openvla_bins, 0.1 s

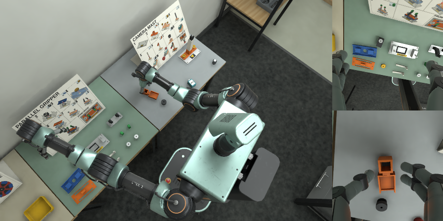R -130 -143 1494, -3 33 94, 37 -87 32, 43, tips 0 -31 145, 12 29 147, -12 29 147. L -527 154 1125, -3 34 94, 54 -79 30, 126, tips 0 75 145, 12 -74 147, -12 -74 147. Base. Camera 1434, 3 -33 -94

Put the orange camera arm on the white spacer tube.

127 130 131 126 129 128 88 128 128 128 128 128 128 128 128 128 128 128 128 128 128 128 255 128 128 128 128 128 128 128 128 128 128 128 128
